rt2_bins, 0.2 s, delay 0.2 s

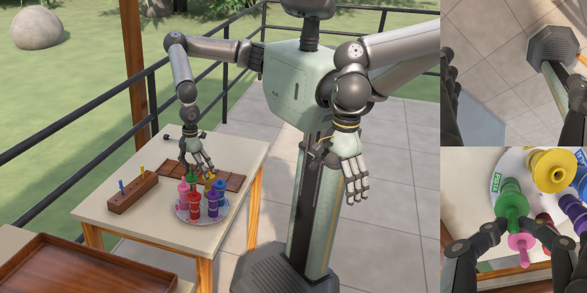R 435 -160 150, 4 8 -100, -50 87 5, 9, tips 0 -15 145, 23 89 139, 0 12 147, -23 89 140. L 336 448 438, 0 0 -100, 0 -100 0, 126, tips 0 76 145, 23 -74 147, 0 -74 147, -23 -74 147. Base. Camera 974 967 974, -44 -74 -50, -86 50 1

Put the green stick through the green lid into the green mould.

0 128 128 128 128 128 128 234 128 124 129 128 128 128 128 135 130 128 128 128 128 128 128 128 128 128 0 128 128 128 128 128 128 128 128 128 128 128 128 128 128 128
